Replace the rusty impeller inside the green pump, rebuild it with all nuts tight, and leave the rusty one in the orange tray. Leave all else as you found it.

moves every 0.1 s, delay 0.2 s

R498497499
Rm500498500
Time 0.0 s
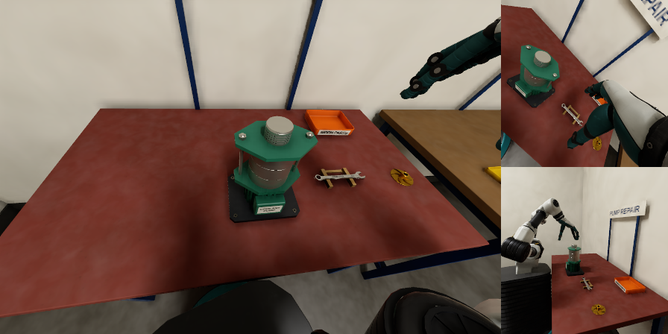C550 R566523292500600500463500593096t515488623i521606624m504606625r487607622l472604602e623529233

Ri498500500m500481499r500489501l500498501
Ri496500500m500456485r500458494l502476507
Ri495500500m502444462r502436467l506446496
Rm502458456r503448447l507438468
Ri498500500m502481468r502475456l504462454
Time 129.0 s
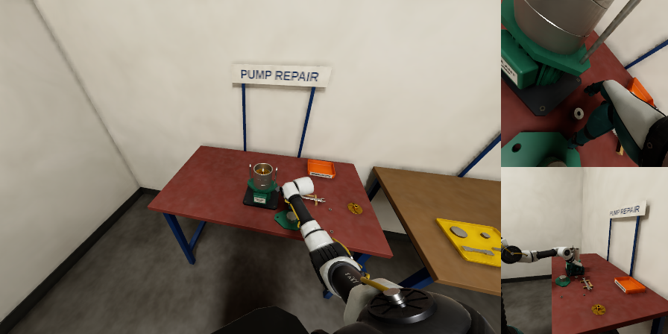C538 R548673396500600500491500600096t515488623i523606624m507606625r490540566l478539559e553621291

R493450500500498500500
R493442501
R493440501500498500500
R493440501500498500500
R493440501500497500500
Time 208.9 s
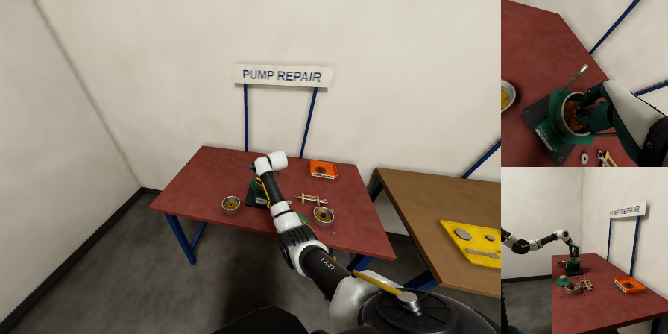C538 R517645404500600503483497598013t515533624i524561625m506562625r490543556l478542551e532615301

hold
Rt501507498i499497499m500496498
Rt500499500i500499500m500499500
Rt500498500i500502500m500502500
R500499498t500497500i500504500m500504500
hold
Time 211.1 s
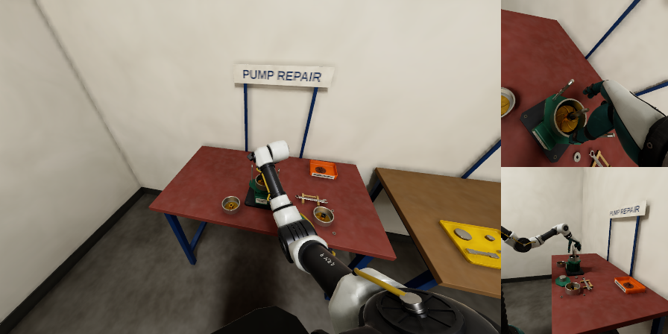C538 R517628404500600504483496598096t515489623i524605625m506605626r490540566l479539560e532610306

R536461481499500500500
R545483477
R548503476
R546522477
R543531478499500500500
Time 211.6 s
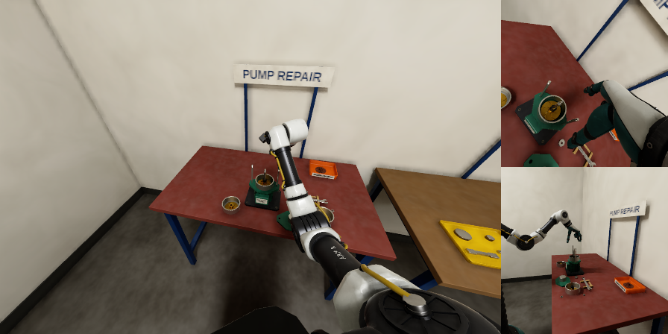C538 R532611396500600503483497598096t515488623i524604625m506606625r490540566l479539560e549609305

R539537480
R539539480499500500500
R538539480499500500500
R538539480
R538540480499500500500
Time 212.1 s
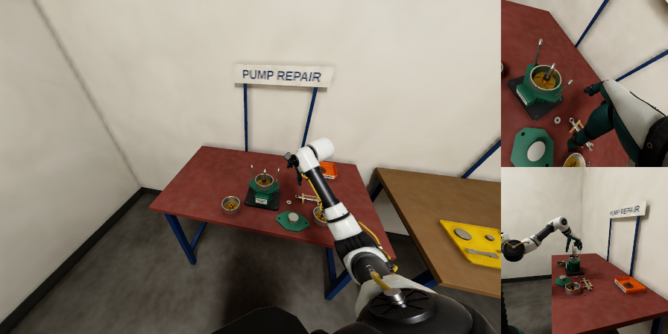C538 R552627387500600502483498599096t515488623i524604625m506606625r490540566l479539560e578612289

R539540481
R539539481
R538539481
R535536482
R533533484499500500500
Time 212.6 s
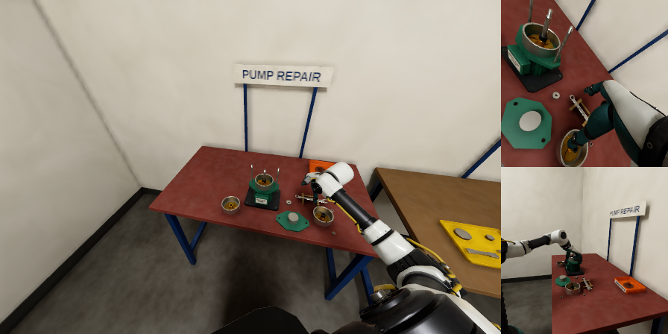C538 R571647378500600501483499599096t515488623i524604625m506606625r490540566l479539560e598603274

R528529486
R523523488
R516517491
R512511494
R505506496
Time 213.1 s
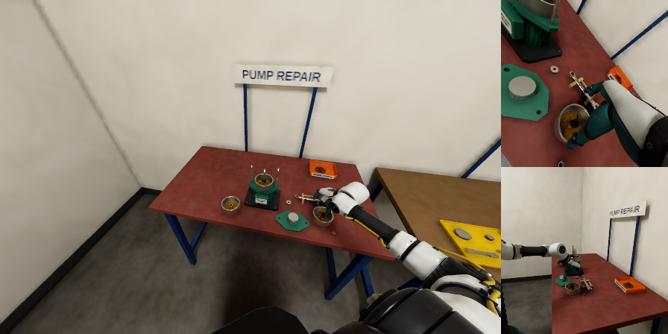C538 R586662371500600500483500599096t515488623i524604625m506606625r490540566l479539560e604598269

hold
R499499499
hold
hold
hold
hold
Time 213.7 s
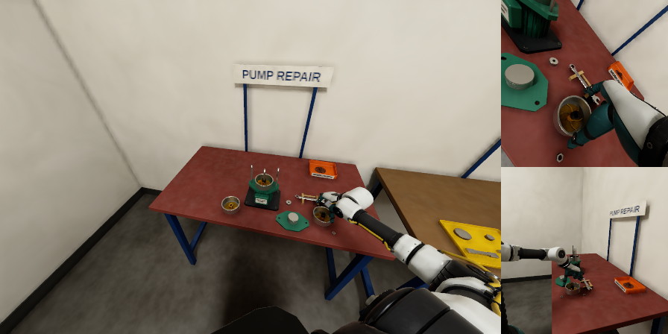C538 R588665370500600500483500599096t515488623i524604625m506606625r490540566l479539560e604598268

R498499500
hold
hold
R499498500
hold
R499498500
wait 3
R499506500
R499513501
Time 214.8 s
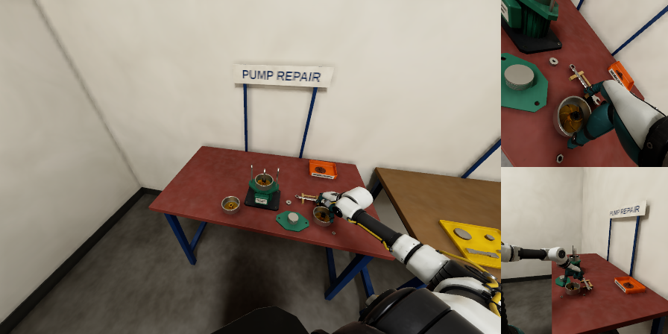C538 R588665370500600500483500599096t515488623i524604625m506606625r490540566l479539560e604598268

R499519500
R499518500
R499515499
R498509500
R499504499
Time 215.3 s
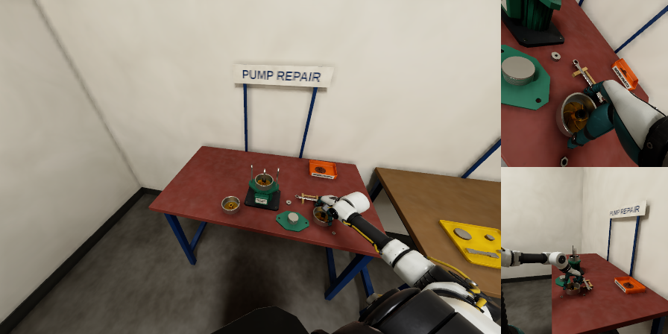C538 R588673371500600500483500599096t515488623i524604625m506606625r490540566l479539560e598606268

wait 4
Ri500502499
Rt500509501i499500500m500494500
Ri500499500
Rt500504501m500494500
Rm500494500
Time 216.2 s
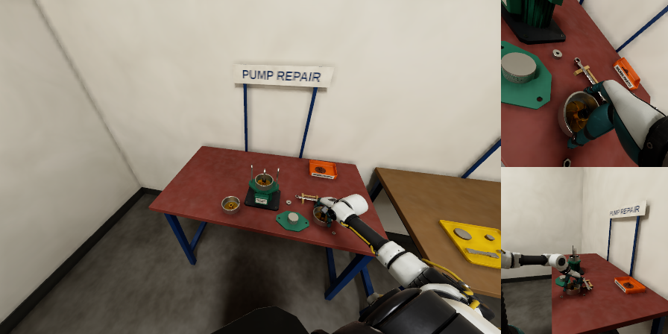C538 R588675371500600500483500599096t515491624i523604625m506603625r490540566l479539560e597607268

Rm500494500
Ri500501500m500499500
Rt500518503i500495501m500494500r500500499l500501499
Rt501538502i499486503m500485500r500500497l500500498
Rt502555497i499475504m500475498l501500497
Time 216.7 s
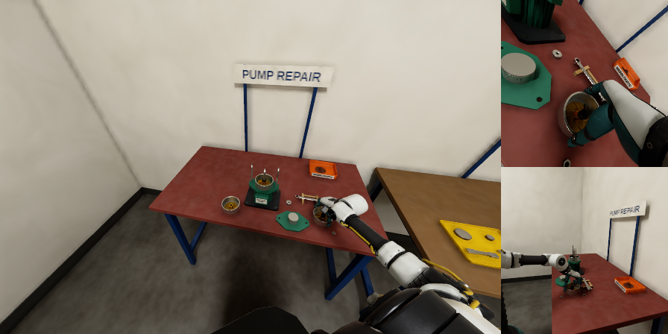C538 R588675371500600500483500599095t515491624i524603625m506598625r490540566l479539559e597607268

Rt502555496i498475504m500474498r500500497l501500497
Rr500500497
R499500500r500500497l500500497
Rr500500497
hold
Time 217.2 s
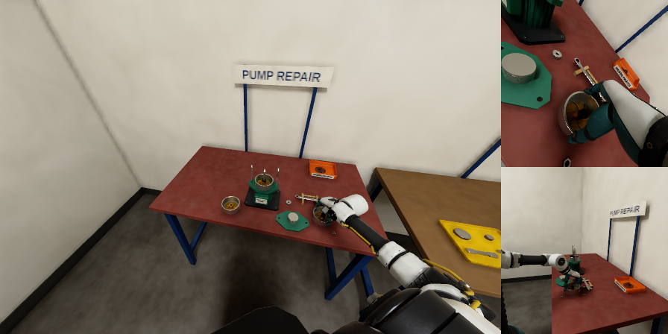C538 R588674371500600501483499599090t515494624i524600626m506598625r490540561l479539555e598607268

Rm500474497r500501497l500501498
hold
R499499500
R499498500r499501498l500501499
R499495500
R499491500
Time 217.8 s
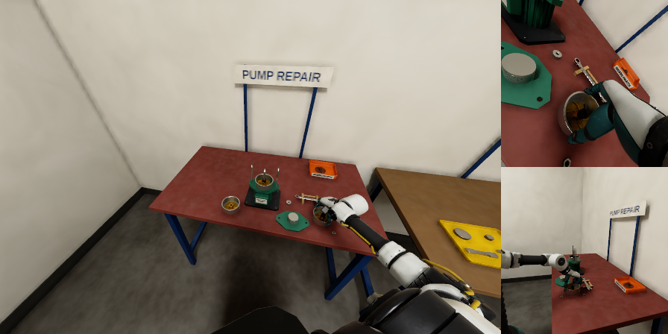C538 R588674371500600501483499599090t516494624i524600626m506598625r490541557l479540552e598607268

R497482501r500501499l500501499
R493470503
R485457506
R475451510
R467450514
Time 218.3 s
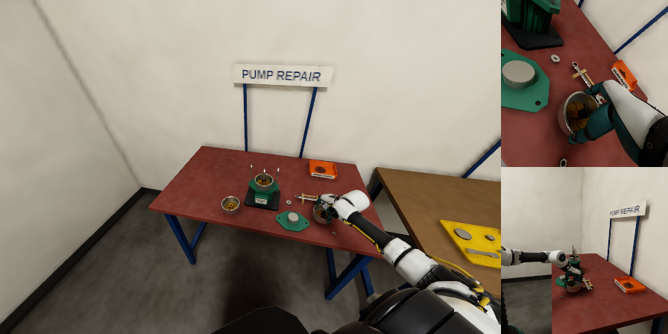C538 R586666371500600500483500599090t515494624i524600626m506598625r490542556l478542551e601602269

R463450516
R463450517
R463449517
R464449516
R463449515
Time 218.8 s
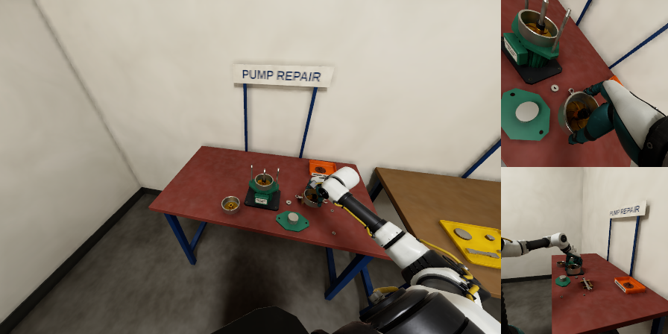C538 R570643379500600500483500599090t515494624i524600626m506598625r490542556l478542551e596603278

R463449516
R463450516
R461453518
R457457519
R452466520
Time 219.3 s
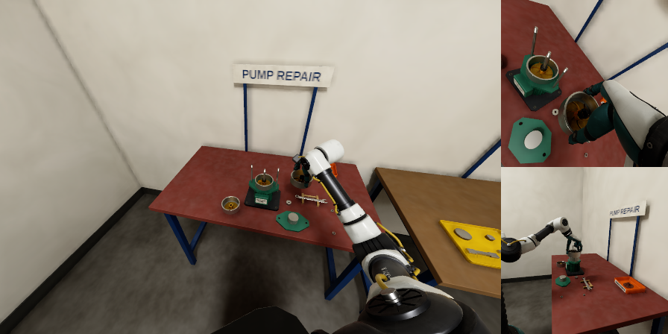C538 R552621387500600500483500599090t515494624i524600626m506598625r490542556l478542551e574610295

R448475522
R448485522
R450493521
R457497518
R464499515
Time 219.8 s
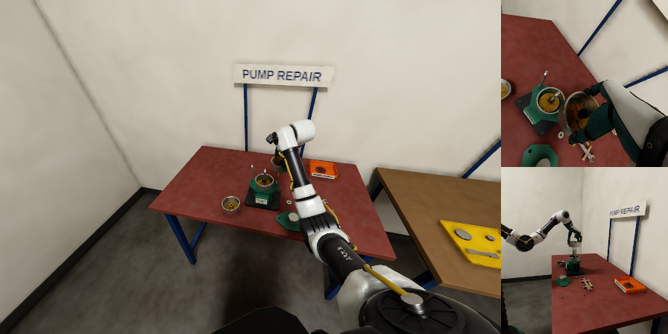C538 R529612398500600499483501598090t515494624i524600626m506598625r490542556l478542551e542606308

R473498511
R480498507
R487497504
hold
hold
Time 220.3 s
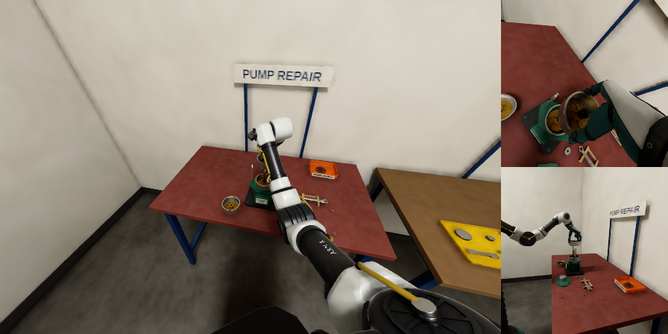C538 R516613404500600500483501598090t515494624i524600626m506598625r490542556l478542551e529602311

hold
hold
hold
R500495497
hold
hold
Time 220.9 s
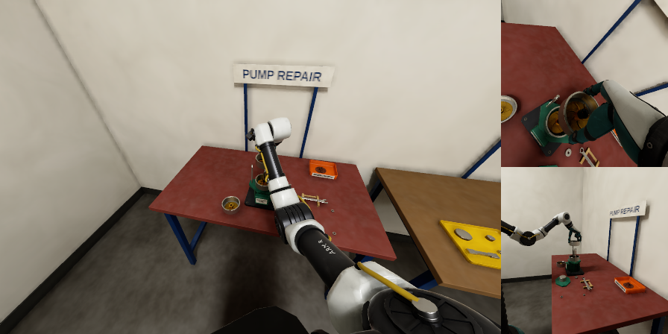C538 R516613404500600500483500598090t515494624i524600626m506598625r490542556l478542551e529602311

hold
R499500499
R499504500500500501500
R499508500
R499510499
R499510498
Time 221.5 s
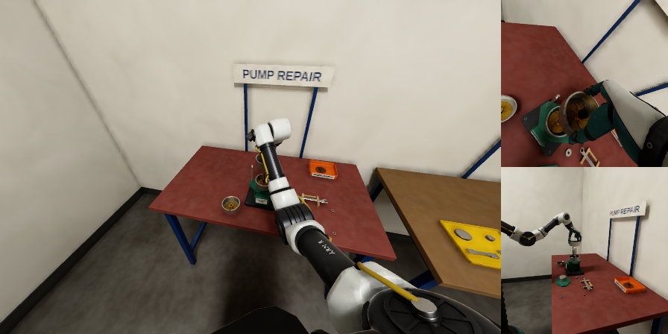C538 R516615405499600500483500598090t515494624i524600626m506598625r490542556l478542551e529603310

R499509498
R500507498
R500507498
R499506498
R499505498
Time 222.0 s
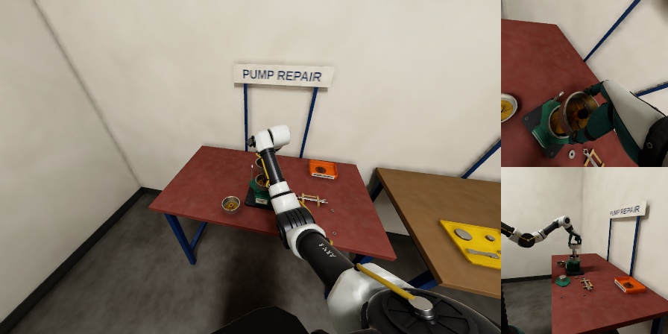C538 R516621405499600500483500598090t515494624i524600626m506598625r490542556l478542551e530606308

R499505498
R500504497
R500504496
R500504496
R500506497
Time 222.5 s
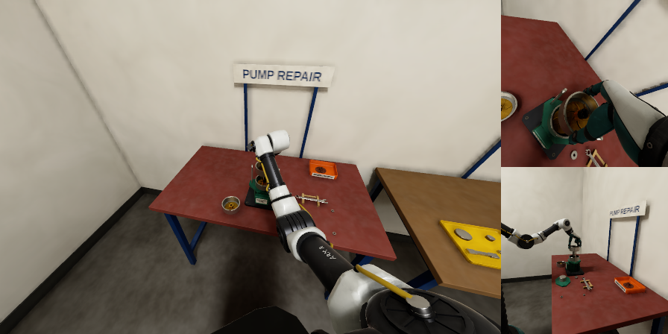C538 R516626404499600500483500598090t515494624i524600626m506598625r490542556l478542551e530608307

R500509497
R500512498
R500513498
R499510498
R499508498
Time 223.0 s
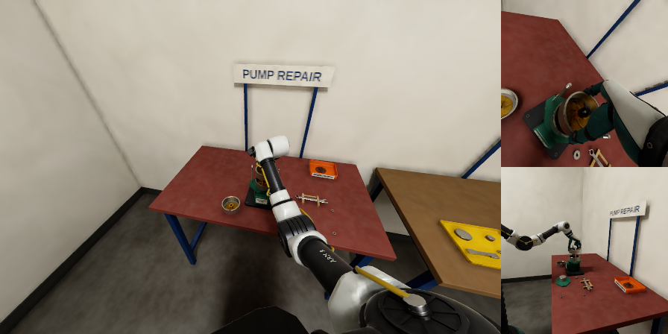C538 R516632404499600500483500598090t515494624i524600626m506598625r490542556l478542551e531610305

R499505498
R500503498
R500500498
hold
R499496499
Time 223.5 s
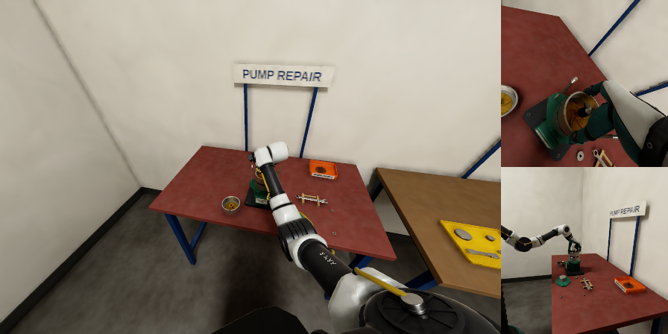C538 R516637404499600500483500598090t515494624i524600626m506598625r490542556l478542551e531611304

hold
hold
R499496498
R500498498
R500500498
R500501499
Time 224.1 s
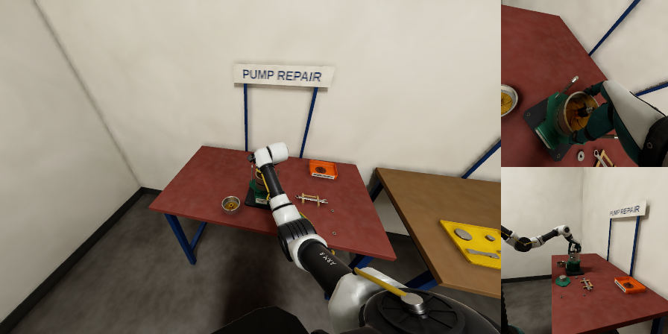C538 R516637404499600500483500598090t515494624i524600626m506598625r490542556l478542551e531611304

R499500499
R499500498
R499500498t504553496i497477503m500473497r500501500
hold
R500496499500500500500
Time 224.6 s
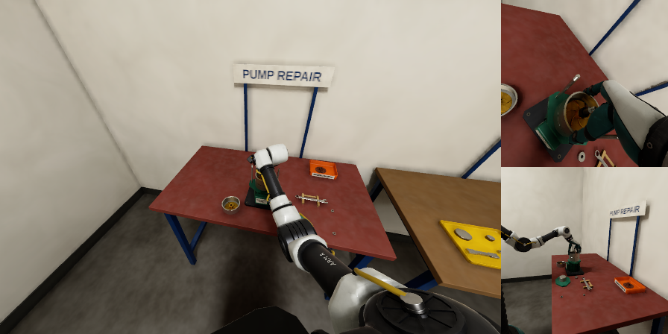C538 R516639404499600500483500598090t515494624i524600626m506598625r490542556l478542551e531612304

R500496498
hold
hold
hold
hold
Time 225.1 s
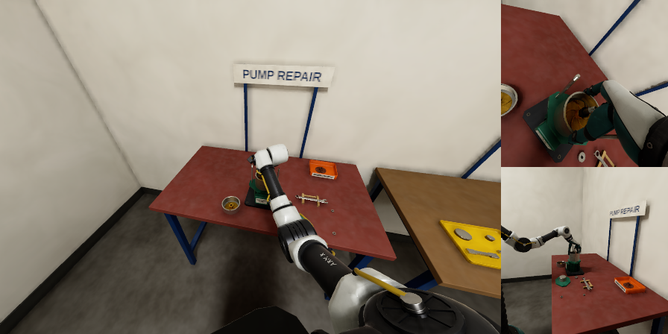C538 R516639404499600500483500598090t516494624i523601626m506597626r490543556l478542551e531612304

Rt502551497i498478504m501475498
R499498499t500524502i499490502m501488500
Rt500499500i500501500m500501500
R499498498t500498500i500502499m500502500
R499498498t500497500m500504500
Rt500498500m500504500
hold
Ri500502499
hold
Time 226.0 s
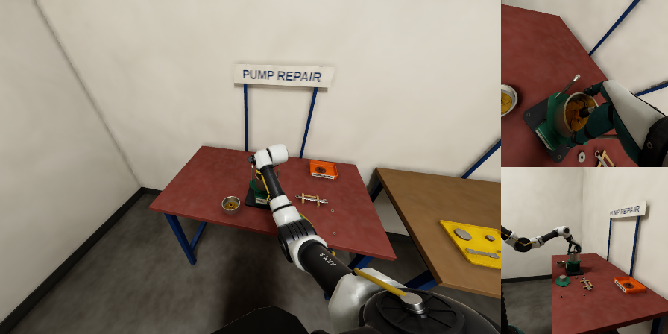C538 R516639404499600500483500599096t515488623i523601626m506602626r490543556l478542551e531612304

Ri500503499
hold
Ri500503499
hold
Ri500503499
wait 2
Rt500499500i500501500m500503500r500499502l500499501
Rr500498503l500499504
Ri501501500r500498507l500499503
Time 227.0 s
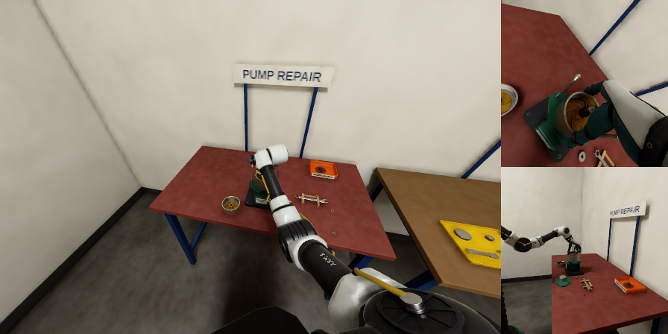C538 R516639404499600500483500598096t516488623i523604625m506603626r490543556l478541551e531612304

Rr500500505l501499505
Rr500499503
Rr500500502l500500503
Rr500500502l500500502
Ri500502499r500500502
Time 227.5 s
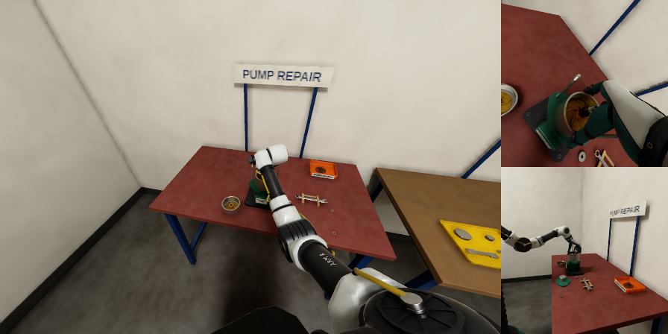C538 R516639404499600500483500598096t516488623i524604625m506606626r490541564l478540558e531612304

Rr500500502
Rl501500501
R500495498r500499501
R500482498i500504499
R499466499l500499501
R498451499500499500500
R492448496500498500500i500501500
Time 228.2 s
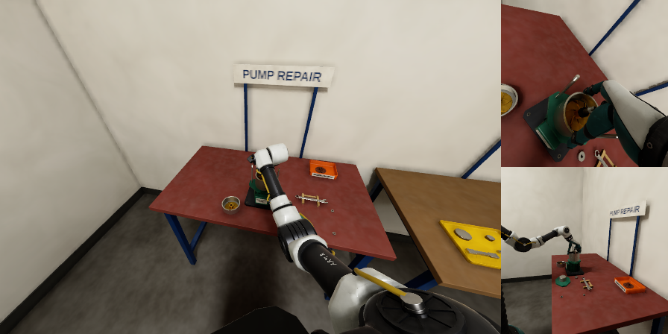C538 R516635404499600500483500598096t516488623i524604625m506606626r490540566l479540559e531610305

R476458489500495500500
R458475483500492500500
R447491478499490500500
R445501478500489500500i500501500
R450517479500488499500
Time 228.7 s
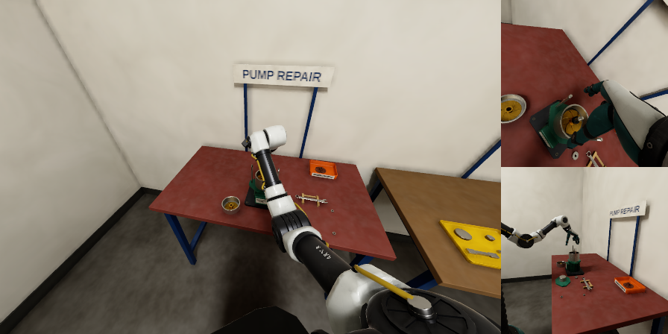C538 R505618400499600500475499597096t516488623i524605625m506606626r490540566l479539560e522607307

R458532482500486499500
R467544486500486500500
R474550489500486500500
R478553490500487500500
R479553491500487500500
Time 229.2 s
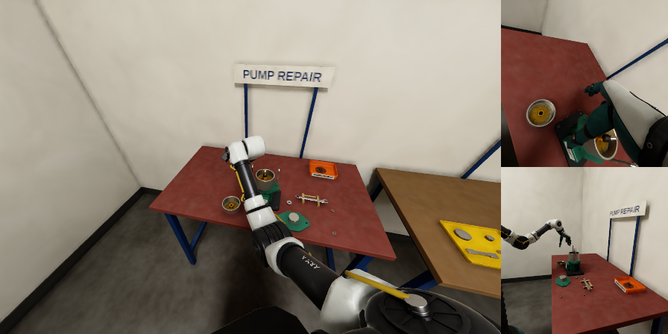C538 R485631392500600500455500589096t516488623i524606624m506606626r490540566l479539560e513612299

R481550491500489500500
R483546492500491500500
R486538493501493501500
R488531494501495501500
R491522495
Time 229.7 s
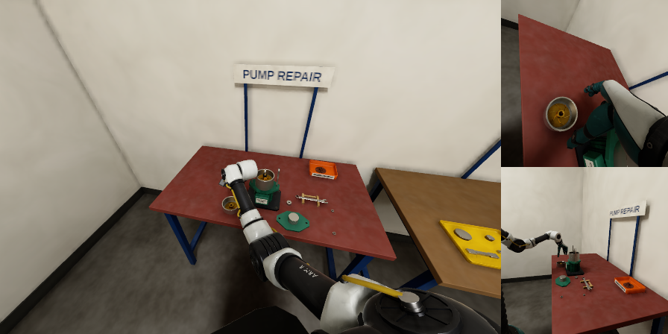C538 R476656389500600499439501579096t516488623i524606624m506606626r490540566l479539560e512615294

R494515496500498500500
R497507497
hold
hold
hold
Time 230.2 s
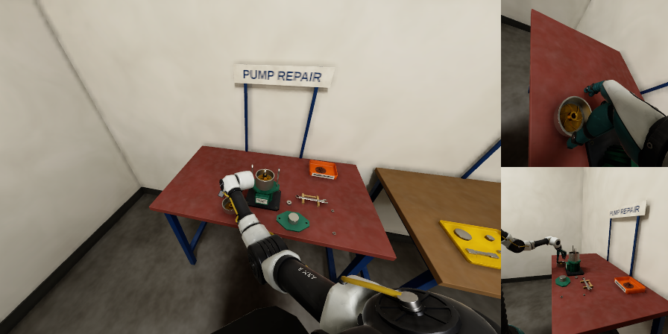C538 R473665387500600500436500576096t516488623i524606624m506606626r490540566l479539560e511616293

hold
hold
R499498500
hold
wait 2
R500506500
